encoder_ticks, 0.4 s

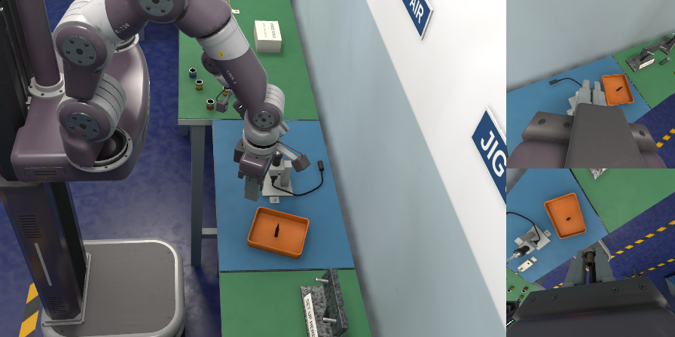R joints 12 5 32 109 0 33 -166, 370 -257 229, 0 0 -100, -43 -90 0, 21. L joints -27 18 44 109 -10 -46 2, 459 -50 201, 66 -49 -58, -59 -80 0, 8. Torso joints 775. Base. Camera 216 -978 1077, 14 67 -73, 99 -11 9
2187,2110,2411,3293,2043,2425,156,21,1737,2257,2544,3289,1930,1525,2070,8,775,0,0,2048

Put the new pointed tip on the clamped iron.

2187,2111,2411,3293,2043,2426,156,0,1739,2264,2544,3282,1928,1525,2070,0,775,0,0,2048
